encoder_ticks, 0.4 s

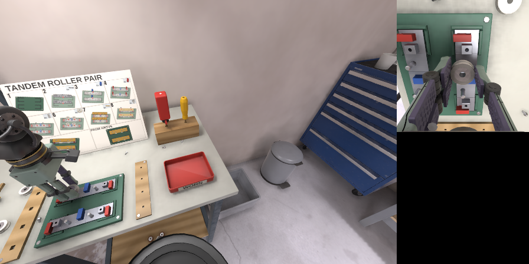R joints -100 107 79 114 -110 -93 -106, 556 274 66, 0 0 -100, 100 0 0, 32. Torso joints 601. Base. Head -18 43. Camera 235 -26 487, 70 -23 -68, -31 -95 0
913,3266,2946,3346,798,991,837,32,601,0,0,2048,1844,2532

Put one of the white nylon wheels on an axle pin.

912,3264,2947,3347,801,993,834,24,602,0,0,2048,1844,2532
